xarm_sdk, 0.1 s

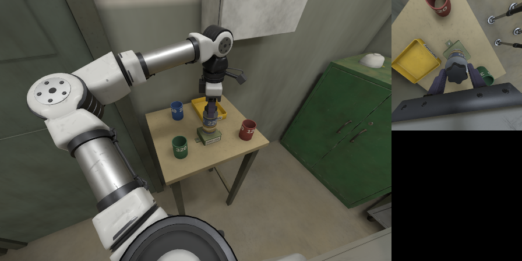R 659 -187 153, 1 0 -100, -96 29 -1, 50. Camera 248 -21 499, 67 -18 -72, -26 -97 0
arm.set_servo_cartesian([658.5, -186.9, 152.9, -179.7, 0.1, -107.0])
arm.set_gripper_position(386)

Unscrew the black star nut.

arm.set_servo_cartesian([658.0, -186.8, 154.7, -179.4, 0.1, -107.1])
arm.set_gripper_position(438)
